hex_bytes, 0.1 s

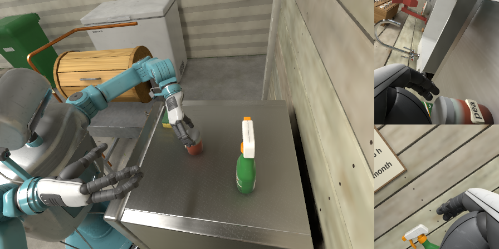R -192 316 234, 65 18 74, 76 -8 -65, 96, tips 15 -12 123, 21 106 124, 4 106 125. L -75 515 457, 41 90 -16, 3 16 99, 79, tips 15 0 125, 21 -93 126, 4 -95 126. Camera 599, -12 71 69, 99 16 0

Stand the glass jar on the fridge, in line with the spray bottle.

80080080080080080000080080080080080080080080080081880985E8008008002F580080080080080080080080C800
